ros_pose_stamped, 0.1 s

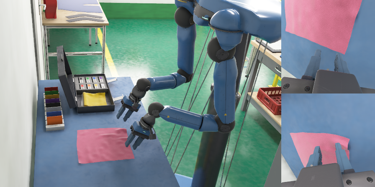R 406 -105 77, 47 0 -88, -88 1 -47, 34. L 404 135 77, 47 0 -88, -88 0 -47, 34. Base. Camera 727 1365 1102, -24 -83 -50, -97 23 8
right_pose: {position: {x: 0.4059, y: -0.1051, z: 0.0772}, orientation: {x: -0.684, y: 0.688, z: -0.169, w: 0.174}}
right_gripper: {position: 0.0337}
left_pose: {position: {x: 0.4041, y: 0.1347, z: 0.0774}, orientation: {x: -0.686, y: 0.686, z: -0.172, w: 0.171}}
left_gripper: {position: 0.0338}
base: {forward: 0.0000, left: 0.0000, turn_left: 0.000}

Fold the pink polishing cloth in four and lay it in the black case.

right_pose: {position: {x: 0.4270, y: -0.1056, z: 0.0794}, orientation: {x: -0.692, y: 0.695, z: -0.136, w: 0.137}}
left_pose: {position: {x: 0.4255, y: 0.1348, z: 0.0793}, orientation: {x: -0.694, y: 0.694, z: -0.136, w: 0.135}}
base: {forward: 0.0001, left: 0.0002, turn_left: 0.000}
